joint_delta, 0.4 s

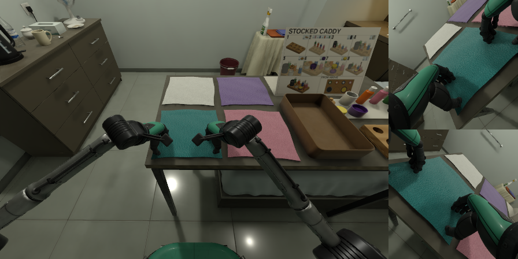R joints 23 20 -32 120 12 -84 26, 473 -68 814, 1 3 -100, 97 24 1, 47, tips 15 19 124, 21 80 126, 4 80 125, -13 82 121, -27 84 110. L joints 30 44 -40 123 27 -74 39, 471 120 815, 1 -4 -100, -97 24 -2, 50, tips 15 -16 124, 21 -81 126, 4 -81 125, -13 -82 122, -28 -84 109. Torso joints 223. Base. Head 0 40. Camera 148 0 1271, 66 0 -75, 0 -100 0

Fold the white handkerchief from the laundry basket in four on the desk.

R501499500498501499500513t500489500i500501500m500502500r500500500l500500500 L501499500499501500499510t499509500i500500500m499498501r500500500l500500500 B500500500
